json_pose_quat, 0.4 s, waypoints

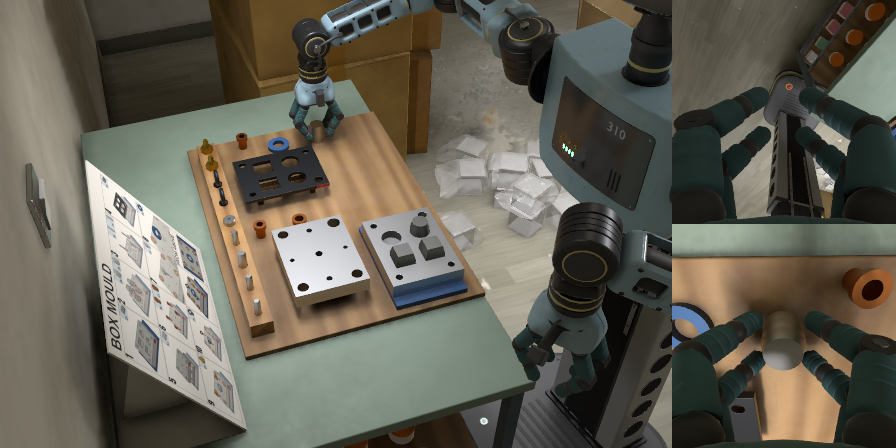R 330 -588 41, 0 0 -100, -98 18 0, 31, tips 19 -24 131, 19 23 131, -19 23 131, -19 -23 131. L 422 278 247, -1 0 -100, 39 -92 0, 22, tips 19 19 131, 19 -19 131, -19 -19 131, -19 18 131. Base. Camera 905 668 1037, -32 -66 -68, -88 47 -4
{"right": {"position": [0.330, -0.588, 0.041], "rotation": [0.001, -0.641, 0.767, 0.001], "gripper": 0.031, "thumb": [0.019, -0.024, 0.131], "index": [0.019, 0.023, 0.131], "middle": [-0.019, 0.023, 0.131], "ring": [-0.019, -0.023, 0.131]}, "left": {"position": [0.422, 0.278, 0.247], "rotation": [0.002, -0.980, -0.198, 0.004], "gripper": 0.022, "thumb": [0.019, 0.019, 0.131], "index": [0.019, -0.019, 0.131], "middle": [-0.019, -0.019, 0.131], "ring": [-0.019, 0.018, 0.131]}, "base": [0.000, 0.000, 0.000]}

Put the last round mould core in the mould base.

{"right": {"position": [0.331, -0.589, 0.039], "rotation": [0.002, -0.645, 0.764, -0.001], "gripper": 0.012, "thumb": [0.019, -0.012, 0.131], "index": [0.019, 0.011, 0.131], "middle": [-0.019, 0.011, 0.131], "ring": [-0.019, -0.011, 0.131]}, "left": {"rotation": [0.001, -0.980, -0.198, 0.004], "thumb": [0.019, 0.019, 0.132], "ring": [-0.019, 0.019, 0.131]}}
